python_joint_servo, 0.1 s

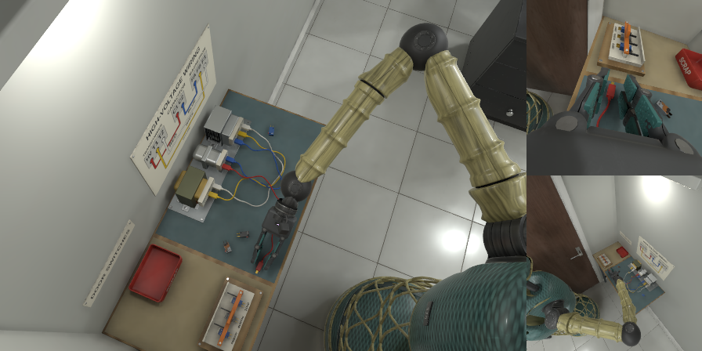R joints 110 47 49 121 -12 -13 93, 635 -5 40, 9 86 -51, 100 -10 0, 27. Torso joints 583. Camera 594 211 1229, 10 -36 -93, -94 -35 3
arm.servo_j([1.927, 0.817, 0.860, 2.109, -0.201, -0.229, 1.624])
arm.gripper.move(0.027)
torso.move(0.583)

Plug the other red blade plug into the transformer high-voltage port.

arm.servo_j([1.883, 0.815, 0.887, 2.097, -0.200, -0.229, 1.601])
arm.gripper.move(0.028)
